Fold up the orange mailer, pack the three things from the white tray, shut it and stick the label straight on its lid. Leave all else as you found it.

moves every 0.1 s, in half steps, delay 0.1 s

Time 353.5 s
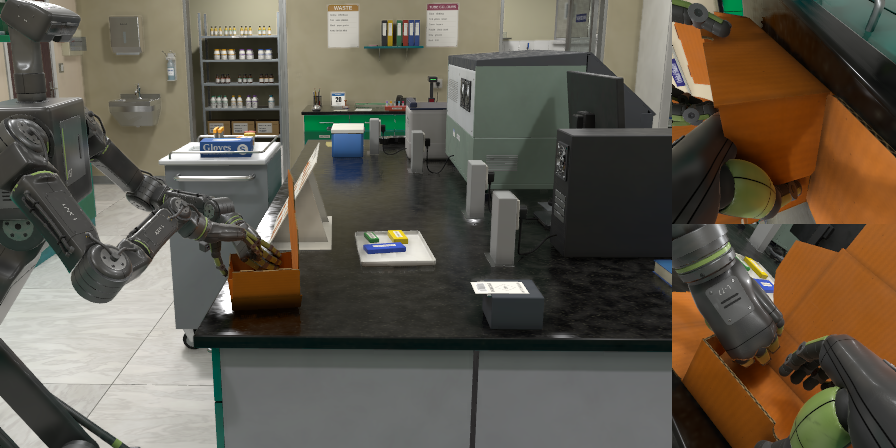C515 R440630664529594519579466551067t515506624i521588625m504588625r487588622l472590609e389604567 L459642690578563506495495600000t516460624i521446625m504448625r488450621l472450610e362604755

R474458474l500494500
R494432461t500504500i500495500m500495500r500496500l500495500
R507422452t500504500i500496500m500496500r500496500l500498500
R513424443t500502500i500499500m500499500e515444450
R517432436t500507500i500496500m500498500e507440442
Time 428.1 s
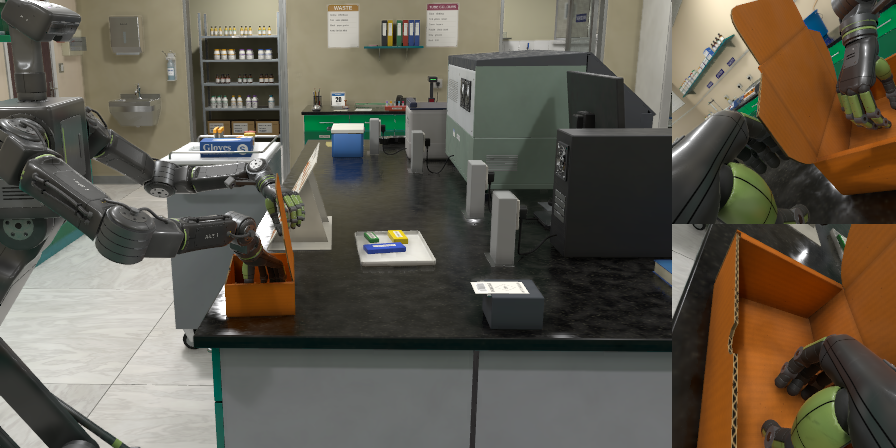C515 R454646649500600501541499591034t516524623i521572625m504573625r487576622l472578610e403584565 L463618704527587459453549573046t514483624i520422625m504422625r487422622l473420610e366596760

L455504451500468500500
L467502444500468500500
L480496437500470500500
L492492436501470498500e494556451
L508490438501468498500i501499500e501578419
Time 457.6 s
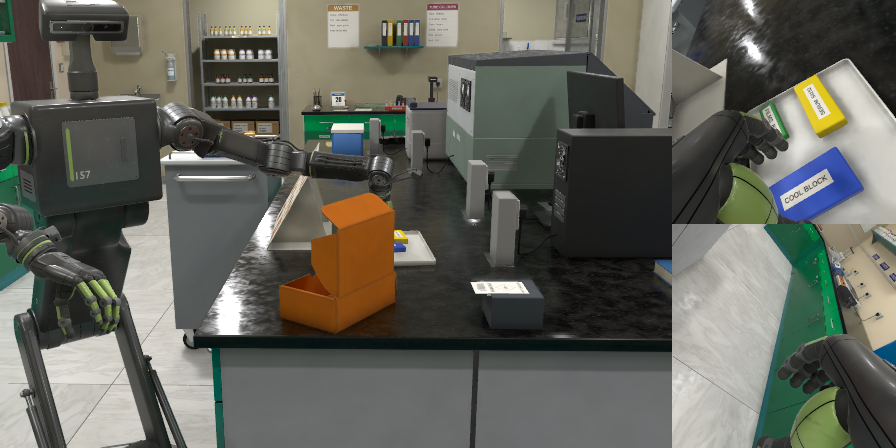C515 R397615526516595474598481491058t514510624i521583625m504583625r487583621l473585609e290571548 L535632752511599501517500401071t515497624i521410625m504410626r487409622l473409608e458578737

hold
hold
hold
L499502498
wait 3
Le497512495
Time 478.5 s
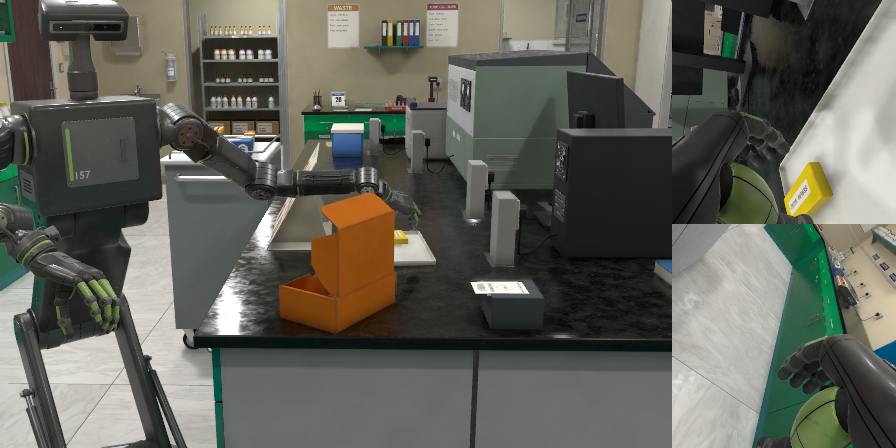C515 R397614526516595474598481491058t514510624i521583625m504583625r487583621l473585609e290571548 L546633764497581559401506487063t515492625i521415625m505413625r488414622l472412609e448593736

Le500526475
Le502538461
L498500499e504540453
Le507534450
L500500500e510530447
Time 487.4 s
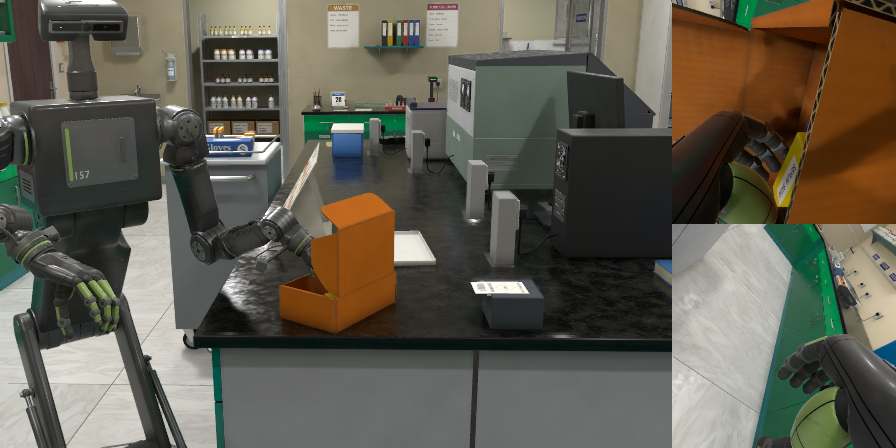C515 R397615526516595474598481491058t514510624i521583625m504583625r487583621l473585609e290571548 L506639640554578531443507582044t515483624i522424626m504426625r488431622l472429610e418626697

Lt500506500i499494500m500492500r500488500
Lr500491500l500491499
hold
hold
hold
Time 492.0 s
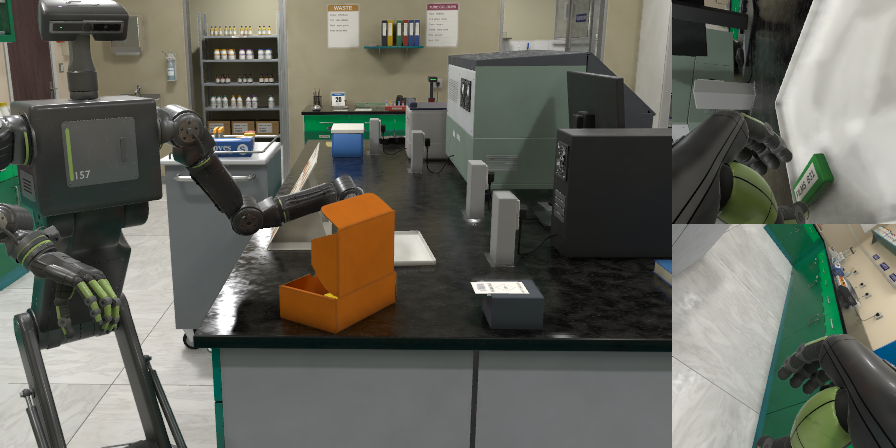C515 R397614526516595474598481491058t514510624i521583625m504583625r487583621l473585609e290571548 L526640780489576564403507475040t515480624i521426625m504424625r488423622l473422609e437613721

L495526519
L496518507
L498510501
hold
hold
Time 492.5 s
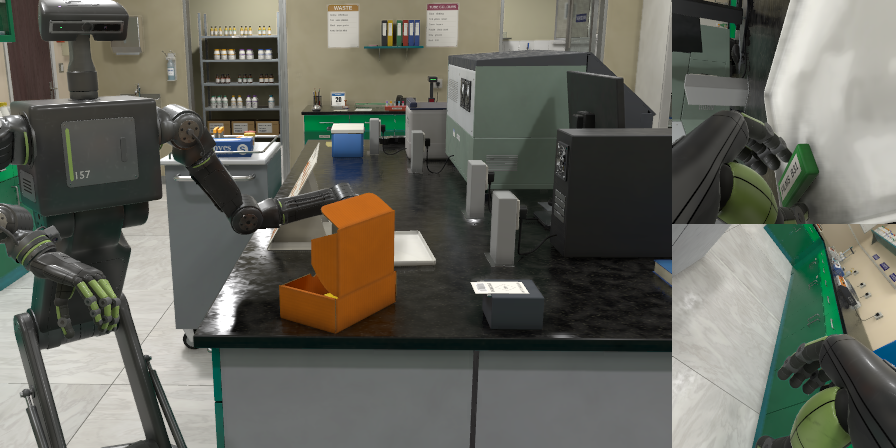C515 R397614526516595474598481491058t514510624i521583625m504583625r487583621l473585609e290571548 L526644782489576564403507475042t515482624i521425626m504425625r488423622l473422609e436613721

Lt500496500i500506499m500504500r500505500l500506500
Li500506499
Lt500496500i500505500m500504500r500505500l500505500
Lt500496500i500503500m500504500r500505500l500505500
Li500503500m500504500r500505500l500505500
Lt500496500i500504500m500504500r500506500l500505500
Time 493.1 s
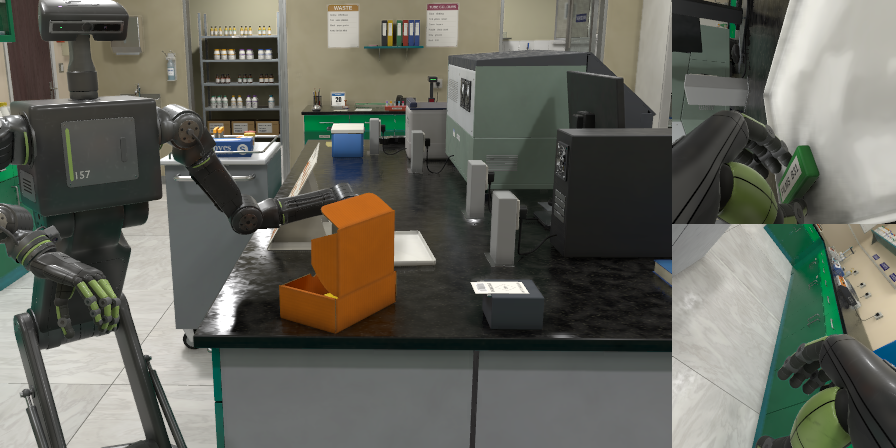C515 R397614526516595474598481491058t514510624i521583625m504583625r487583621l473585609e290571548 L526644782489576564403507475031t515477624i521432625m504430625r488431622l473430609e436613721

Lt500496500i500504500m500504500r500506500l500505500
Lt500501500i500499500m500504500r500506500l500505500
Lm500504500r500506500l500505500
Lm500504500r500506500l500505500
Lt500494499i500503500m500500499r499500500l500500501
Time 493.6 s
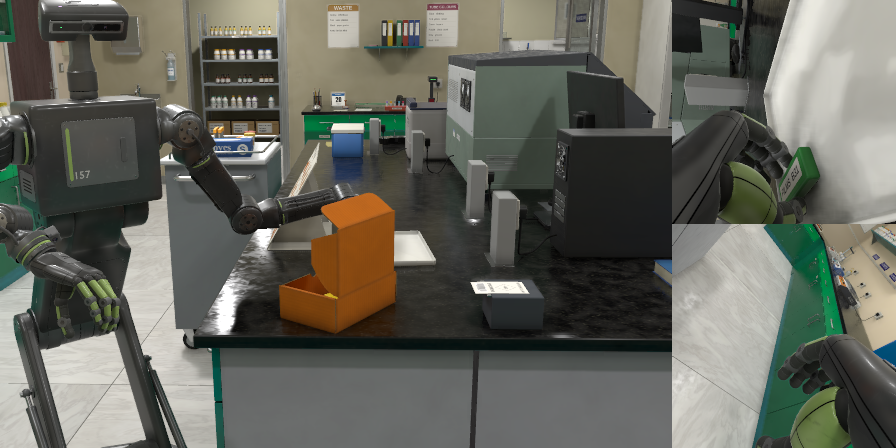C515 R397614526516595474598481491058t514510624i521583625m504583625r487583621l473585609e290571548 L526644782489576564403507475028t515477624i521432625m504436625r488440622l472438609e436613721

Lt501486497i500507499m500501499r500498500l500498500
Lt501480495i500510497m500503498l500498500
Li500510497m501506498
Li500511497
L500496500r500501500
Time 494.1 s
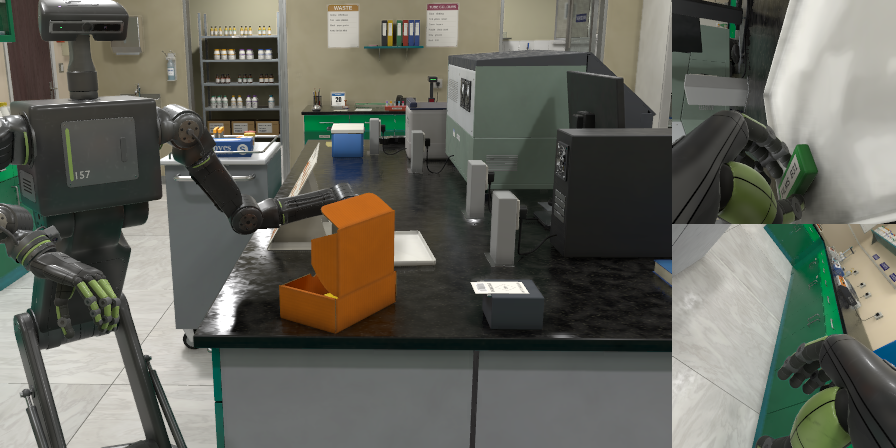C515 R397614526516595474598481491058t514510624i521583625m504583625r487583621l473585609e290571548 L526644782489576564403507475024t515473624i521433625m504435625r488439622l472437609e436613721

L501488498i499511497
L501476490
L503468480
L506460462
L508456453
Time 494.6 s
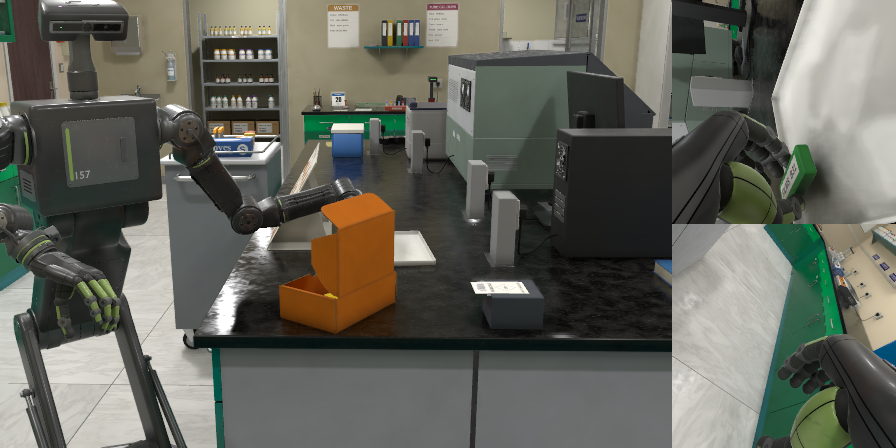C515 R397614526516595474598481491058t514510624i521583625m504583625r487583621l473585609e290571548 L526638779489576564403507475024t515473624i521433625m504435625r488440622l472437609e437613720

L505472466
hold
hold
hold
hold
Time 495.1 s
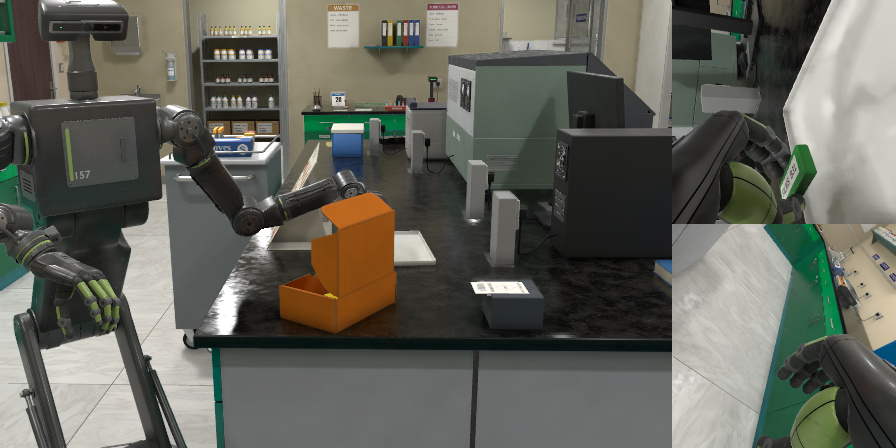C515 R397614526516595474598481491058t514510624i521583625m504583625r487583621l473585609e290571548 L527633773489576564403507475024t515473624i521433625m504435625r488440622l472437609e438613719

L500500500
L498496477500504500500
L494492436501514498500
L494488407501522498500t503484496m500507497
L494482399500524500500
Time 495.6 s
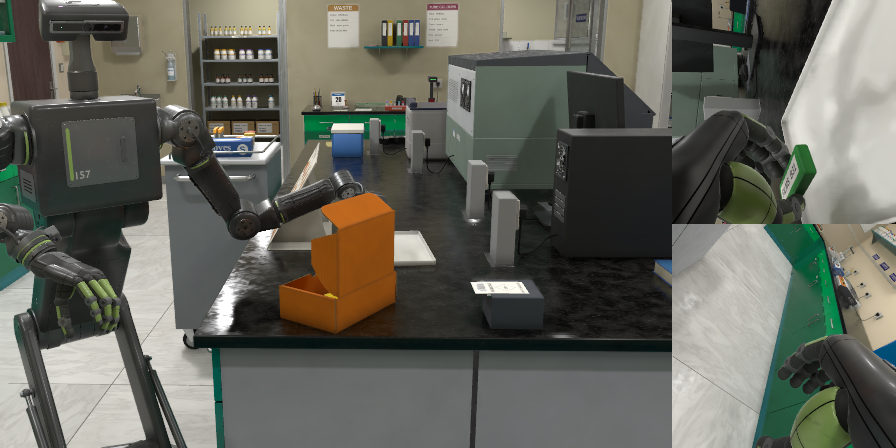C515 R397615526516595474598481491058t514510624i521583625m504583625r487583621l473585609e290571548 L527632762496576565402508484024t515473624i521433625m504435625r488440622l472437609e434617715

L494480399500526500500
L493480401500526500500
L493480403500524500500
L491478402500524500500
L489478402500524500500
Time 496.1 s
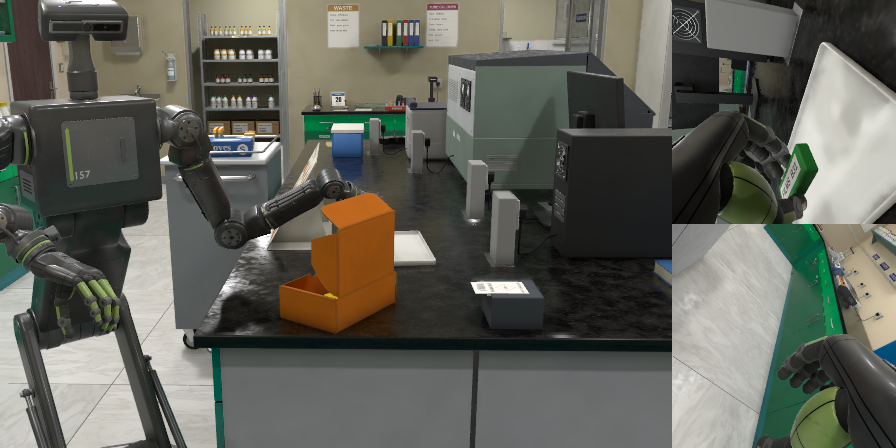C515 R397615526516595474598481491058t514510624i521583625m504583625r487583621l473585609e290571548 L526625734512576565401509508024t517473624i521433625m504435625r488440622l472437609e428621710

L488478404500524500500t500483496m500506498
L486478403498524499500
L484478405500524500500
L481478406500524500500
L477480407500524500500
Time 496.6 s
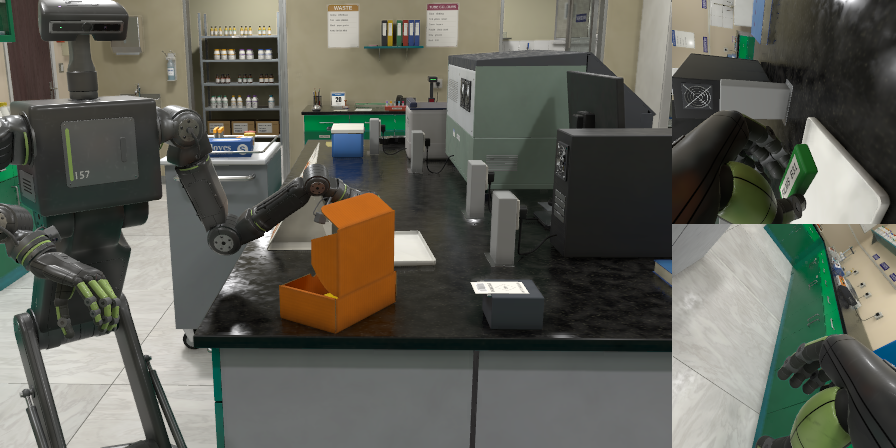C515 R397615526516595474598481491058t514510624i521583625m504583625r487583621l473585609e290571548 L523619707527575561405509530024t516473624i521433625m504435625r488440622l472437609e426623705

L473480406500524500500
L469482407499524498500
L462484409499524498500
L457486412500524500500
L457492412500524500500
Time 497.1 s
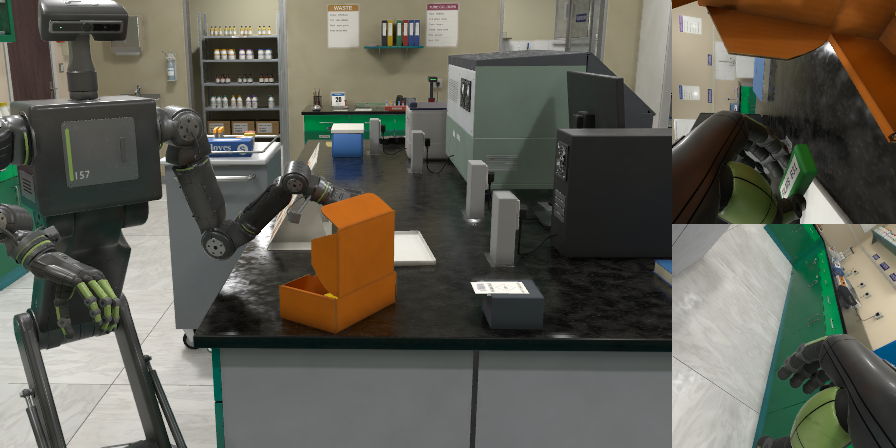C515 R397615526516595474598481491058t514510624i521583625m504583625r487583621l473585609e290571548 L514614681541574553415510551024t516473624i521433625m504435625r488440622l472437609e424625699

L457498412500524500500
L457508412500524500500
L463518412500524500500e486504490
L471530414500524500500e496500507
L483544417500524500500e502498515
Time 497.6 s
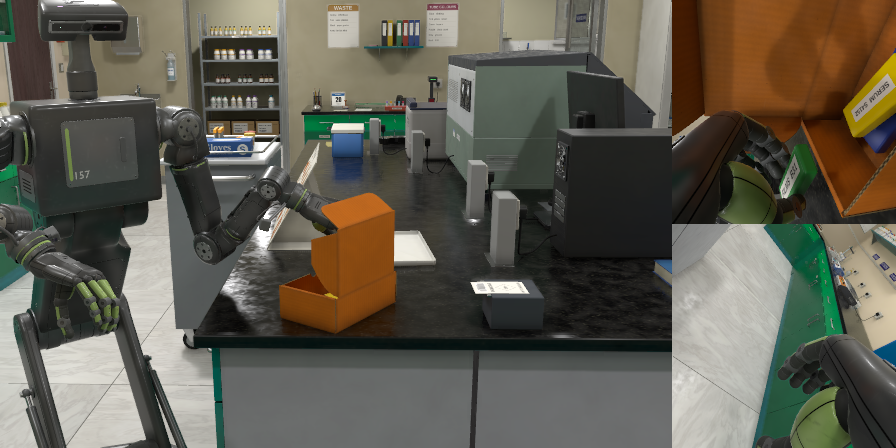C515 R397615526516595474598481491058t514510624i521583625m504583625r487583621l473585609e290571548 L504616656552574543429510569024t516473624i521433625m504435625r488440622l472437609e420626696

L496556422500524500500e500500508
L509564428500524500500e502500501
L512562445498518499500
L509554475498510499500
L501540496
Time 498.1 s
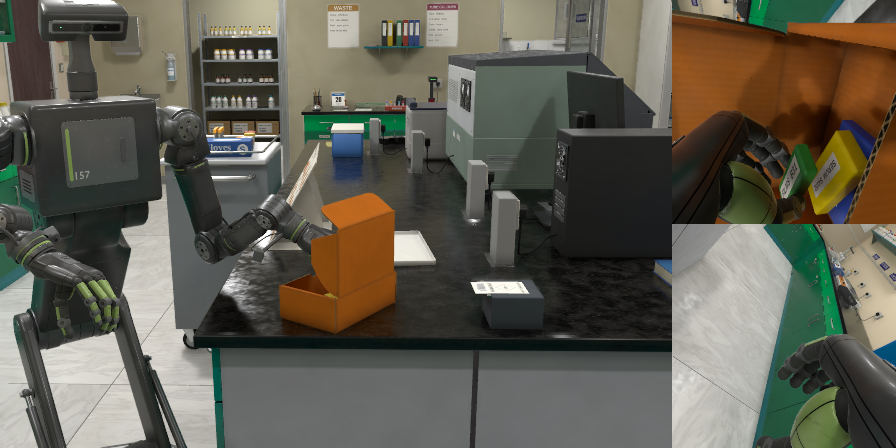C515 R397615526516595474598481491058t514510624i521583625m504583625r487583621l473585609e290571548 L506632639559573533442510581024t516473624i521433625m504435625r488440622l472437609e420626697

L499526504
L499514504t500492498i500506499m500503499
L499506502t500499500i500501500m500501500
Lt500502500i500498500m500498500r500498500l500498500
Lt500504500i500496500m500495500r500495500l500495500
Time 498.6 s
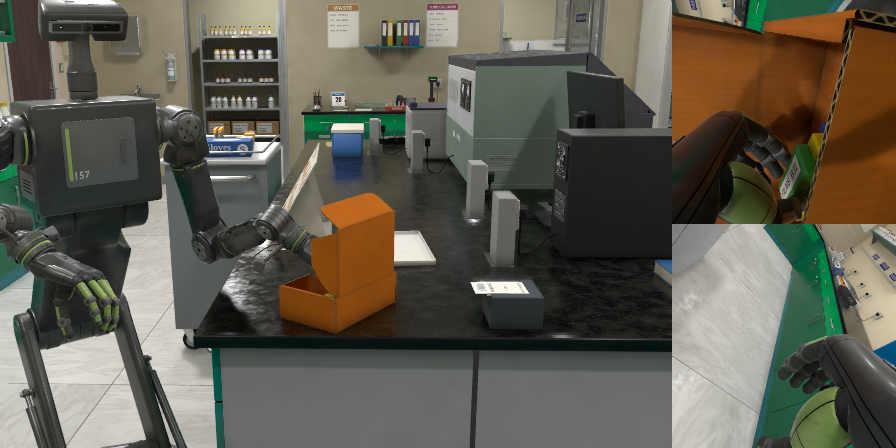C515 R397615526516595474598481491058t514510624i521583625m504583625r487583621l473585609e290571548 L506635640559574533442510581027t515475625i521431626m504435625r488439622l472437609e418626698

Lt500510500i500490500m500488500r500489500l501487500
Li500491500r500484500l500487500
Lt500506500i500495500l500489500
hold
Li500501500
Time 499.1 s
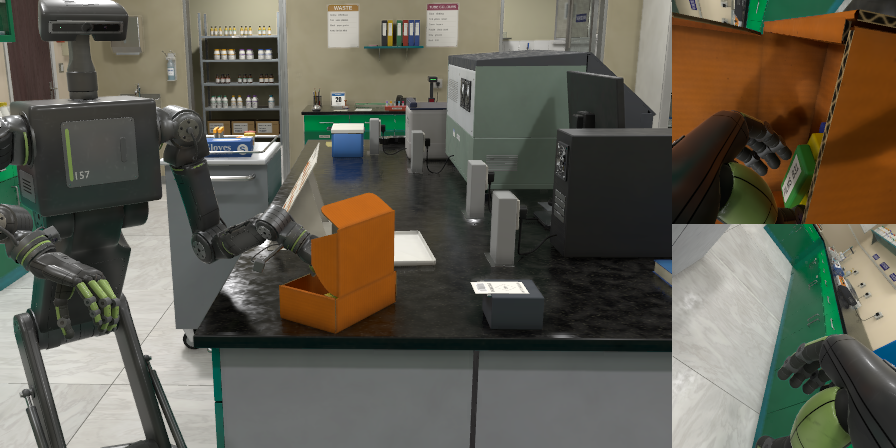C515 R397615526516595474598481491058t514510624i521583625m504583625r487583621l473585609e290571548 L506635640559574533442510581046t515484624i521422626m504423625r488422622l472420609e418626698

hold
hold
Lt500499500
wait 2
R530514510512502493500t501493500i500508500m500508500r500508500l500505500 L499476502
R562528516524504488500 L498452501498502501500t500506500i500494500m500494500r500495500l500494500
R573536520526504486500 L486450496492510508500l500495500
R573534520527506484500t500497500l500503499 L471460492484518514500l500496500
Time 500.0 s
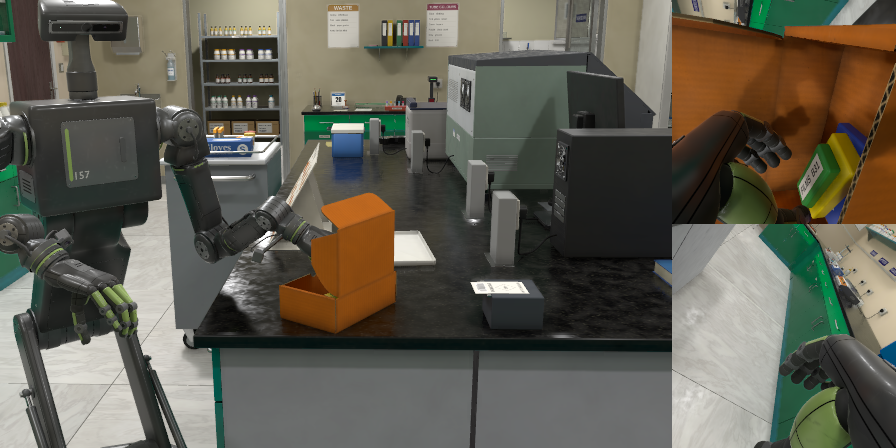C515 R408620529523597487596476486071t515504624i521590626m504591625r487591621l473590609e298576547 L504627639558576529445511582054t515487624i521418626m504418625r488418622l472416610e421625698

R571534521527506484500 L463464490478522519500
R571532521527506484500 L461464490478524519500
R572534519527506484500 L463466490478526519500
R568532518524504486500 L463466490480524520500
R541520511515502490500 L464466488480524522500
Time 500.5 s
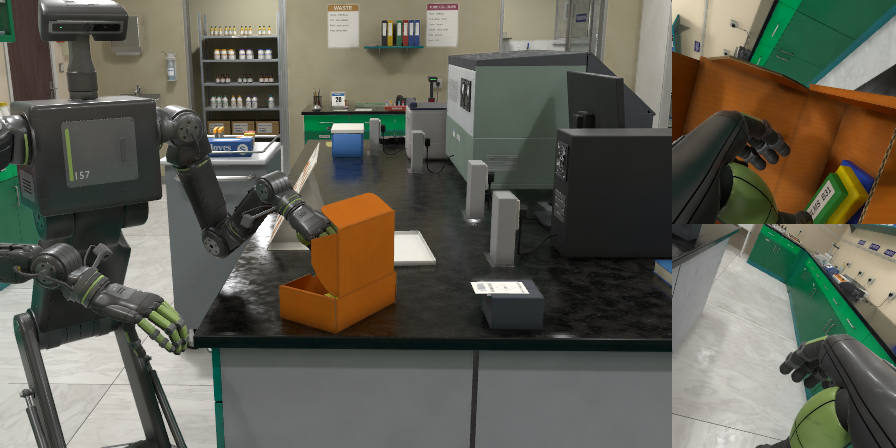C515 R428629536536593510591468474073t515502624i521591625m504591625r487591621l472593608e314586549 L494618635547588501461520590057t515489624i521417626m504417625r488417622l472415610e425623704

R513506506 L464464486478524521500
L464464486478524521500
R498500501 L464466486480524522500
L467468485480524522500
L468468481480522522500
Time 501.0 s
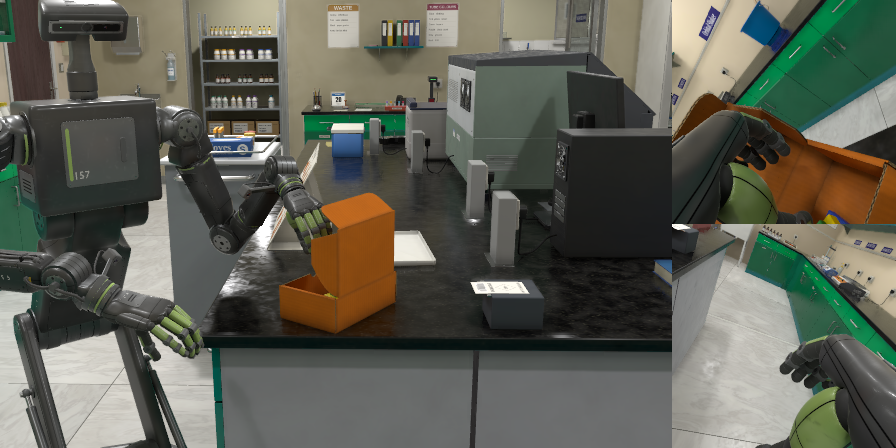C515 R430630536538592512590467473073t515502624i521591625m504591625r487591621l472593608e315587549 L484608630526593474477532592057t515489624i521417626m504417625r488417622l472415610e430622705

L466466479480522522500e514498479
L465464474482522522500e515500473
L459458458488516515500e524498463
L453450442494510509500e534494451
L457448427e542490437
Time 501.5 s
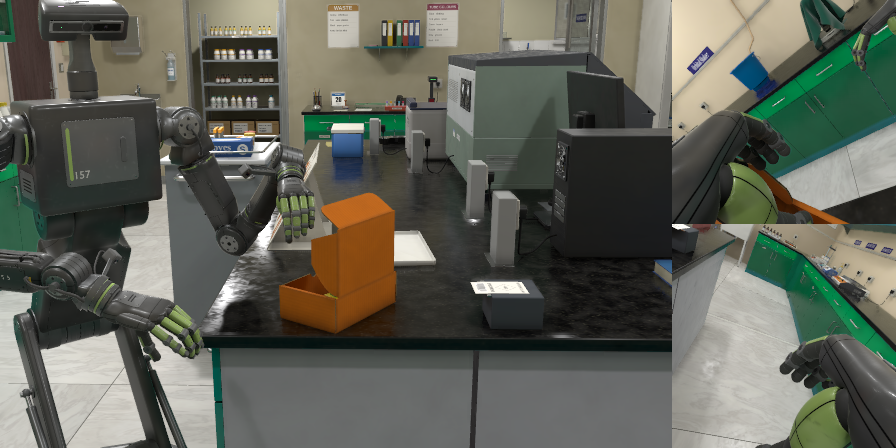C515 R430630536538592512590467473073t515502624i521591625m504591625r487591621l472593608e315587549 L472597619506591459487542590057t515489624i521417626m504417625r488417622l472415610e437620696

L466454417e543484424
L472456412e537482417
L472458410498498499500e529478413
L472460410498496499500e522476411
L472464410498494499500e511474410
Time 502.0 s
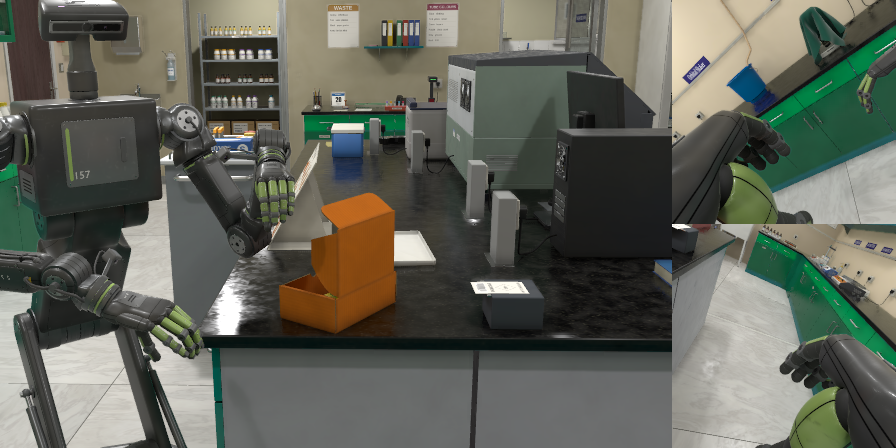C515 R430630536538592512590467473073t515502624i521591625m504591625r487591621l472593608e315587549 L465585594506591459486542590057t515489624i521417626m504417625r488417622l472415610e446615673

L470466409498492499500e502472414
L469470407498492499500e507466425
L469474407500490500500e516460438
L469478407500490500500e524452448
L467480406498490499500e529446454
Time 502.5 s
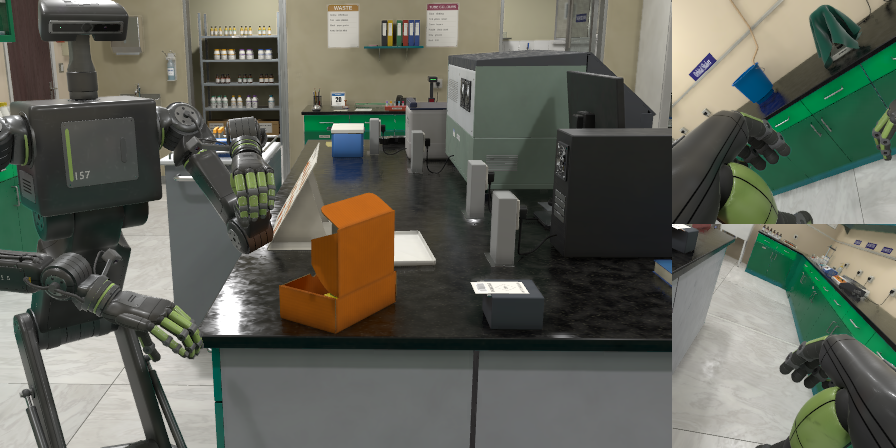C515 R430630536538592512590467473073t515502624i521591625m504591625r487591621l472593608e315587549 L457576568510591460478541588057t515489624i521417626m504417625r488417622l472415610e450604653

L469486413498490499500e528444456
L481492447e517464474
L494498484498498499500e506488493
hold
hold
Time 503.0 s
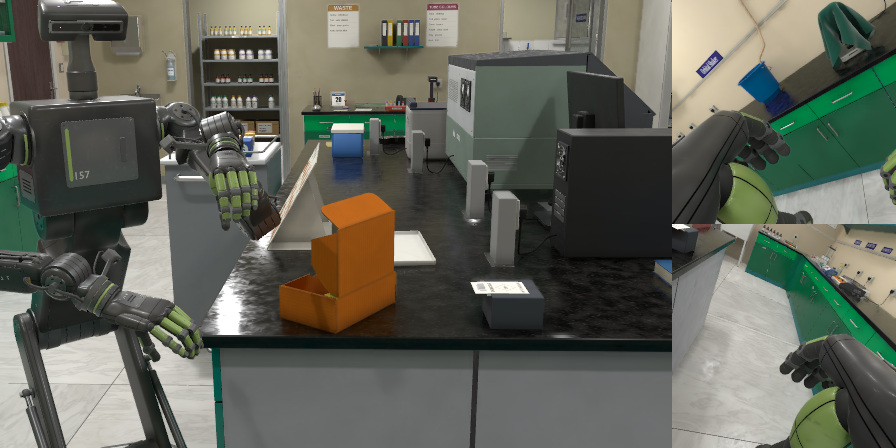C515 R430630536538592512590467473073t515502624i521591625m504591625r487591621l472593608e315587549 L453574556512591460474542587057t515489624i521417626m504417625r488417622l472415610e454596647

hold
hold
hold
L499502504
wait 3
B500500503
B500500514
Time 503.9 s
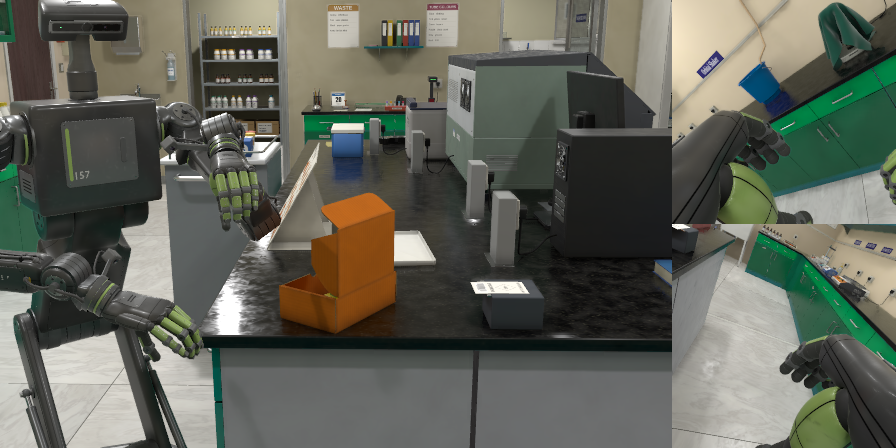C515 R430630536538592512590467473073t515502624i521591625m504591625r487591621l472593608e315587549 L453574556512591460474542587057t515489624i521417626m504417625r488417622l472415610e454596648

B500500529
B500500543
B500500554
B500500563
B500500568
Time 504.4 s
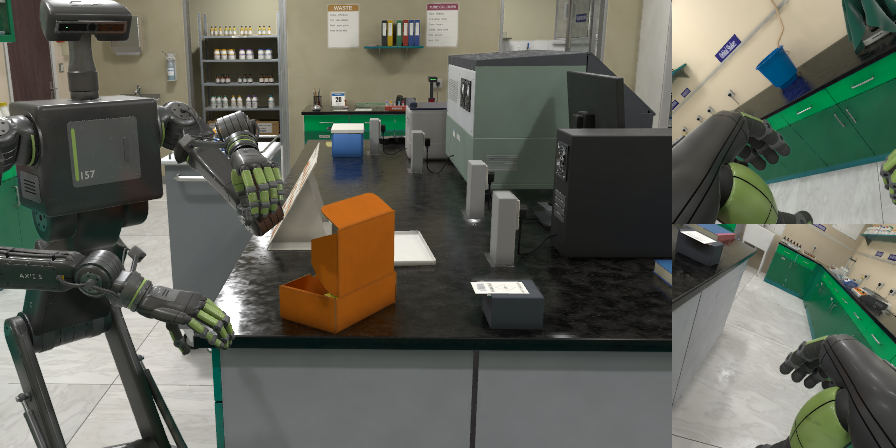C515 R447630549535592518593467487073t515502624i521591625m504591625r487591621l472593608e335587544 L467574571518591462462542582057t515489624i521417626m504417625r488417622l472415610e455596665

B500500571
B499500570
B499500566
B500500559
B500500548
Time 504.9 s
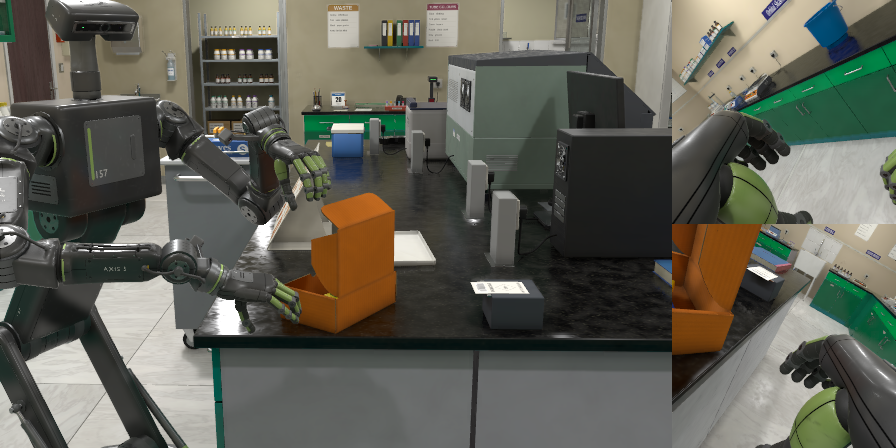C515 R473630577530592526594467511073t515502624i521591625m504591625r487591621l472593608e365587543 L486574604527591468442542570057t515489624i521417626m504417625r488417622l472415610e450596691

B500500535
B500500521
hold
hold
R536500497516502500500 L531488525 B500500500
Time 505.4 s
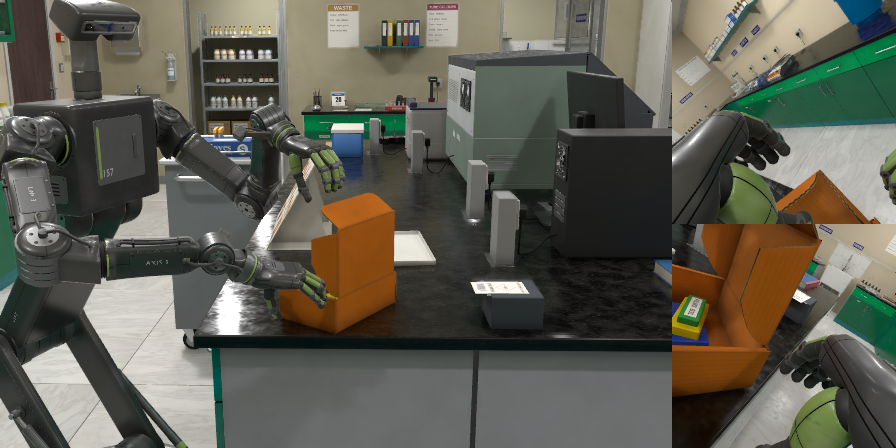C515 R480630588527592529592467520073t515502624i521591625m504591625r487591621l472593608e373587544 L491574616530591470436542564057t515489624i521417626m504417625r488417622l472415610e448596697

R571500498531506500500 L562474546
R573512515535506499500 L572464534
R555530535532506498500 L558462501
R537546555525506498500 L536476474
R526550567516504500500 L519500460
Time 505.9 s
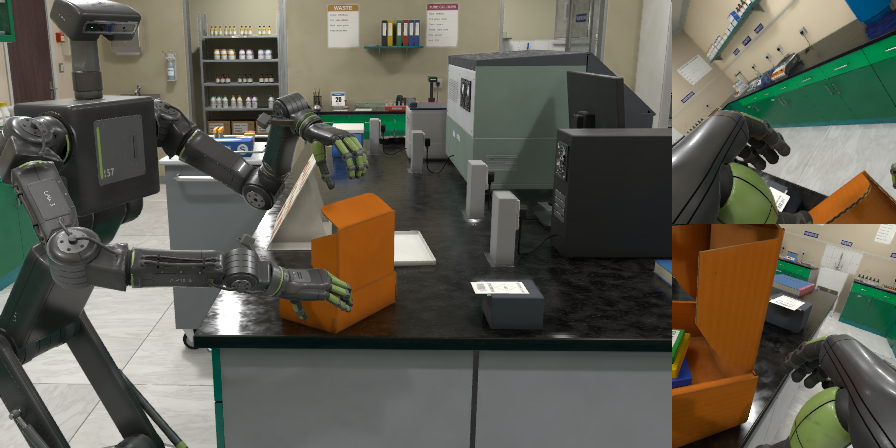C515 R495634594529581551593463507073t515502624i521591625m504591625r487591621l472593608e386595559 L506567621530591471436542564057t515489624i521417626m504417625r488417622l472415610e454588698

R508538556 L503534451
R493518533 L489558449e491514496
R490506514 L486544467e496508507
L494516492e500502506
hold
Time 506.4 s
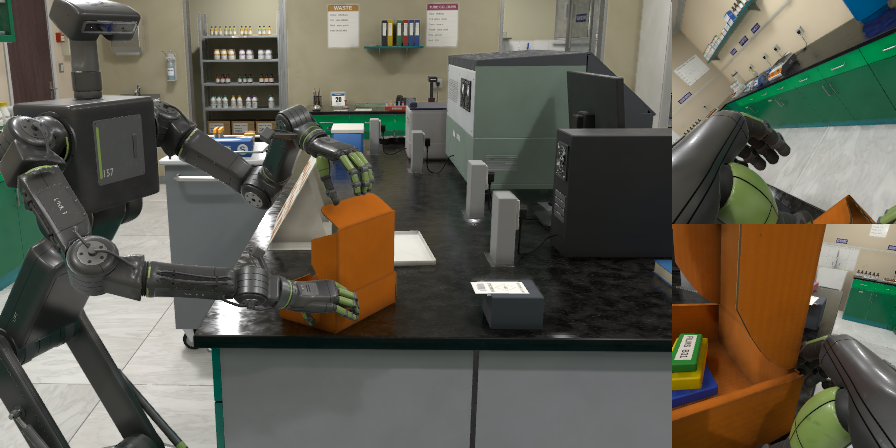C515 R496640604529579555593463504073t515502624i521591625m504591625r487591621l472593608e387599564 L506575610530591471436542564057t515489624i521417626m504417625r488417622l472415610e452589695

L498500501
hold
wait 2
L496498499
hold
hold
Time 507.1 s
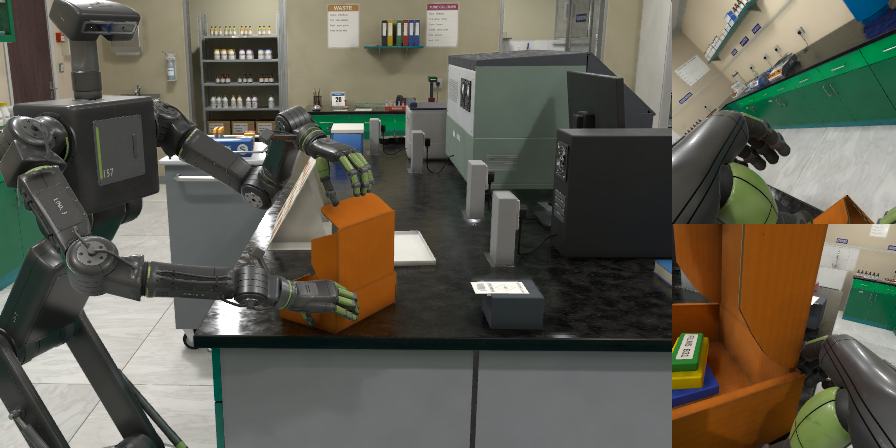C515 R496640604529579555593463504073t515502624i521591625m504591625r487591621l472593608e387599564 L505575610530591470436542564057t515489624i521417626m504417625r488417622l472415610e452589695

hold
L480524513503500503500
R496502501 L463544523505500505500
L459550529508500508500
R496502501 L461548529510500509500t500498500r500501500l500501500
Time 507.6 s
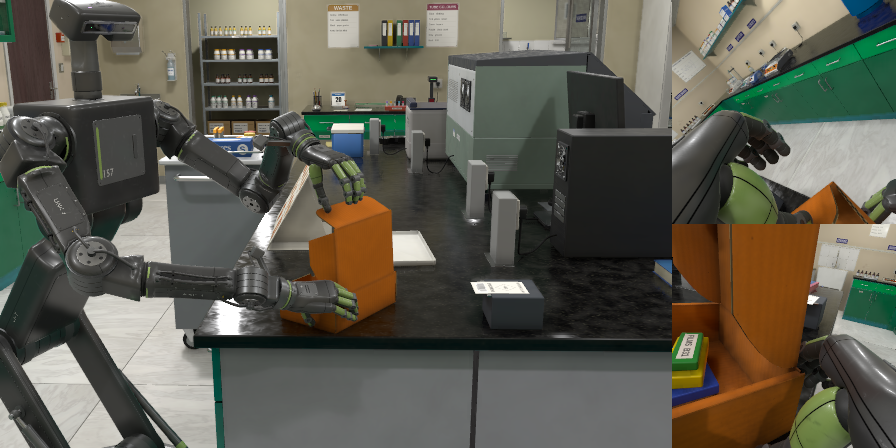C515 R496641604529579555593463504073t515502624i521591625m504591625r487591621l472593608e387599564 L499582614527593474434538565057t515489624i521417626m504417625r488417622l472415610e450594699

L467550524511500511500t500499500i500501500m500501500
L472550519513500514500t500499500i500500499r500502500l500502500
L475548516513502514500t500496500i500502500m500502500
L477548517513502512500t500491500i500505500m500503500
L476546519513500512500t500490499i500506500m500503499
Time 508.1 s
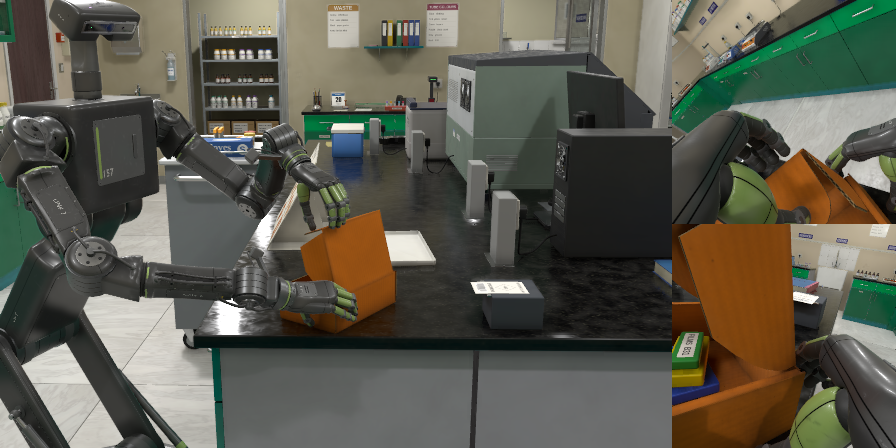C515 R496641604529579555593463504073t515502624i521591625m504591625r487591621l472593608e387599564 L492595619516598485431522569049t515483624i521418625m504419625r488419622l472417610e447598703

L474546520511500511500t500505500i500502500m500501500
L472546521503500505500t500507500
L469542523495500495500t500508500i500502500
L474536520490500489500t500505500
L481530516487500486500t500499500i500501500m500501500r500504500l500503500
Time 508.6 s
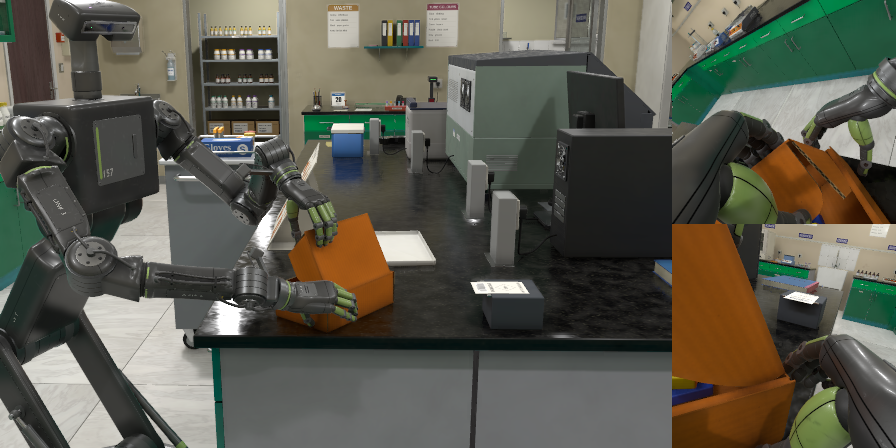C515 R496641604529579555593463504073t515502624i521591625m504591625r487591621l472593608e387599564 L485605625516598485431522569057t515490624i521418625m504418625r488419622l472417610e441605710

L486524513483500485500t500490500i500502500m500501500l500504500
L487522511483500485500t500487500
R498500499 L489522510484500483500
L492522508484500483500t501492499i500503500m500502499r500502499
L492522506484498483500i500504500m500504499r500503499l500501500
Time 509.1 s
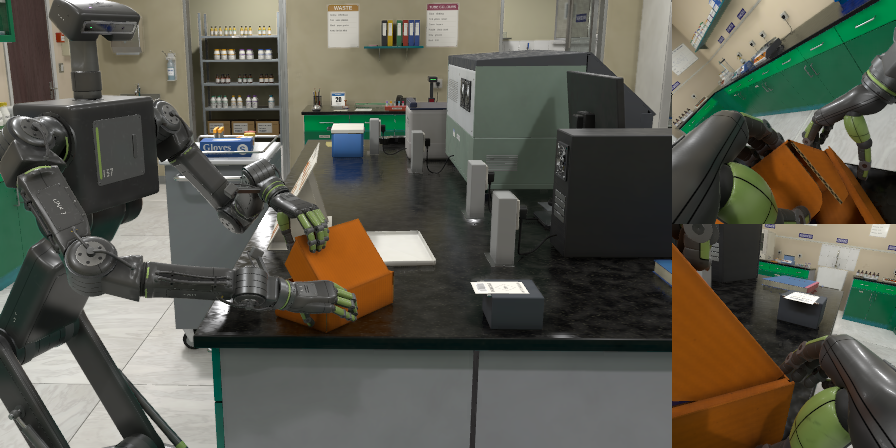C515 R496641604529579555593463504073t515502624i521591625m504591625r487591621l472593608e387599564 L482610627530591471436542565051t515484625i521418625m504419625r488421622l472421610e430613721

L492520506484498483500t501494499i500505500l500502500
L494518507483500485500
L495516505485500486500
L497516503487500486500
L497516503485500486500
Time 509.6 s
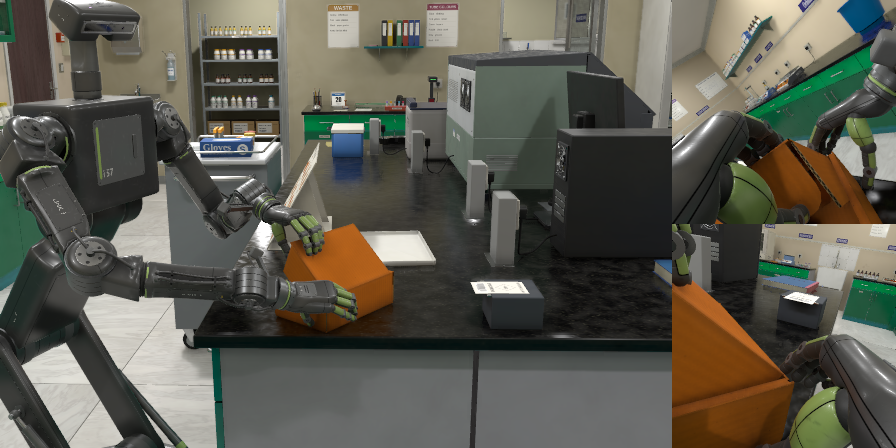C515 R496641604529579555593463504073t515502624i521591625m504591625r487591621l472593608e387599564 L481614628542581459443559558047t515483624i521420625m504421625r488423621l472423610e419618727

L497522503482500483500
L497526505478498480500t501494500i500504500m500503501l500502500
L494526507482498483500r500502500
L494522507489500489500m500503500
L497516503t501494499i500504499m500503499r500500501l500502500
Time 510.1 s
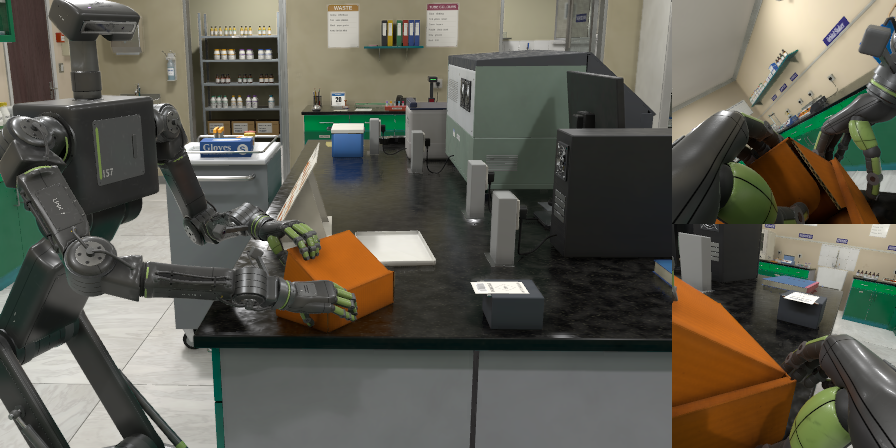C515 R496641604529579555593463504073t515502624i521591625m504591625r487591621l472593608e387599564 L480619629552567448452574548045t515481624i521421626m504422626r488423621l472424610e405623729

Lt501493499i500505499m500503499
Lt501495500i500503500
Lt501497500m500502500r500501500
R498502501 Lt501498500i500502500
R493504504500506500500 L497504503508502508500t500499500i500501500m500501500
R486504507500512500500 L492506506518506517500t500501500i500499500m500499500r500499500l500499500
